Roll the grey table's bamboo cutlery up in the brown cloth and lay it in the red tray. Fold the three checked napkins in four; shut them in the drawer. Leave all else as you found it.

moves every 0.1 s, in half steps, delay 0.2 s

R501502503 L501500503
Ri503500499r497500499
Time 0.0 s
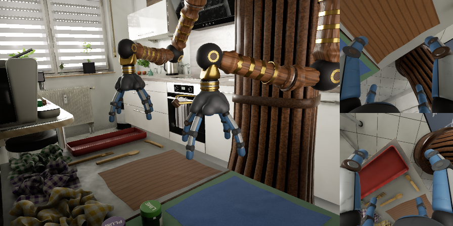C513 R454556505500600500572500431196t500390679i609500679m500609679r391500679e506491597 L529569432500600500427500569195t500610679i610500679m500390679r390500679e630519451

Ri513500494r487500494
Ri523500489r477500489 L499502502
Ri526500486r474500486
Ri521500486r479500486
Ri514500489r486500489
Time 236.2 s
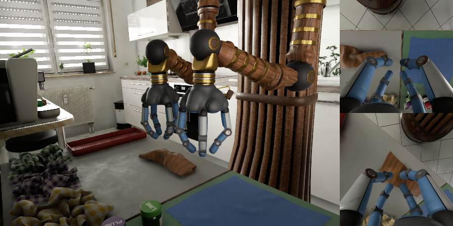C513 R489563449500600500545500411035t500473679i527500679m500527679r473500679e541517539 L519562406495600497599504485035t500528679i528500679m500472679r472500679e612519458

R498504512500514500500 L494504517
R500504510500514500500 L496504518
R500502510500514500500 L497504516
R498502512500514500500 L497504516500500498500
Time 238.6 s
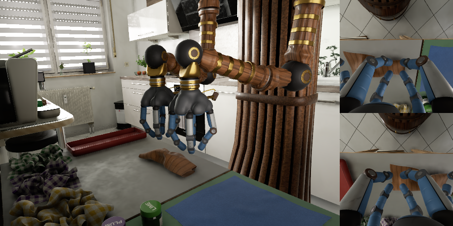C513 R487566460500600501486501401035t500473679i527500679m500527679r473500679e544519546 L513567424500600500599500485035t500528679i528500679m500472679r472500679e610519460

R502500502500500500500
hold
R502504502 L502504502
R502510502 L502508502
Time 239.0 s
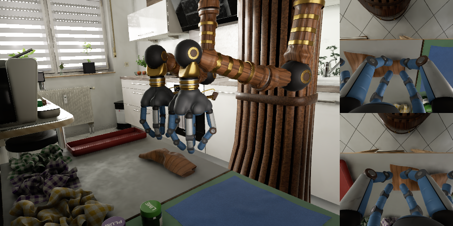C513 R487566460500600500485500401035t500473679i527500679m500527679r473500679e544519547 L513567424500600500599500485035t500528679i528500679m500472679r472500679e609519460

R502516502 L502516502
R502524500 L502522502
R502530500 L502528502
R504536501 L502532502
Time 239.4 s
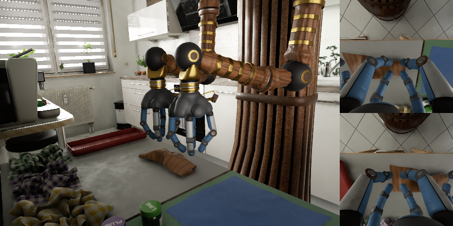C513 R487569459500600500485500401035t500473679i527500679m500527679r473500679e544519547 L513569424500600500599500485035t500528679i528500679m500472679r472500679e610519460

R504536501 L502534502
R504534499 L502530502
R504528501 L502524502
R502520502 L502518502
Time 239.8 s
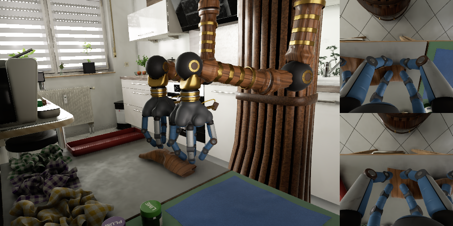C513 R487576459500600501485501401035t500473679i527500679m500527679r473500679e545519548 L513576424501600500599499485035t500528679i528500679m500472679r472500679e611519461

R502512502 L502512502
hold
L502502502
Rm500501500
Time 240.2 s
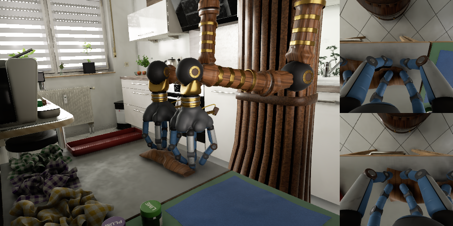C513 R488580459500600501486501401035t500473679i527500679m500527679r473500679e545519548 L513580424500600500599500485035t500528679i528500679m500473679r472500679e612519461

hold
hold
L503500505
L505500507
